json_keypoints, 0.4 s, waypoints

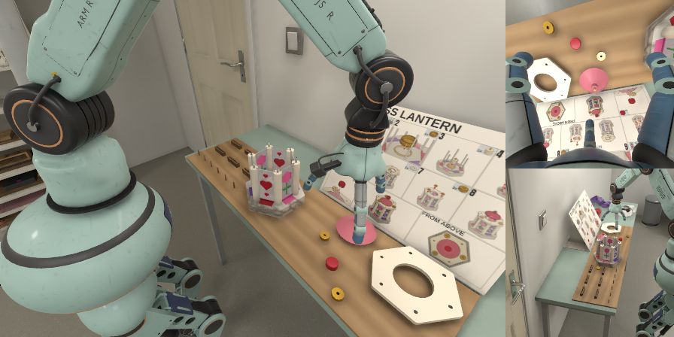R 377 -340 155, -2 1 -100, 67 74 0, 142, tips 0 -91 142, 78 46 141, -78 45 142. Base. Camera 28 -536 513, 44 69 -58, 81 -58 -7
{"arm": {"points": [379.0, -341.9, 274.5, 322.7, -400.3, 154.6, 431.2, -279.9, 154.4], "thumb": [0.0, -90.6, 141.6], "index": [78.5, 45.6, 141.2], "middle": [-78.4, 45.4, 141.5]}, "base": [0.0, 0.0, 0.000]}

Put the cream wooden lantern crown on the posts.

{"arm": {"points": [411.8, -483.1, 199.5, 370.8, -553.6, 79.9, 452.2, -413.4, 79.1], "thumb": [0.0, -90.1, 141.6], "index": [78.1, 45.5, 141.4], "middle": [-78.0, 45.3, 141.7]}}
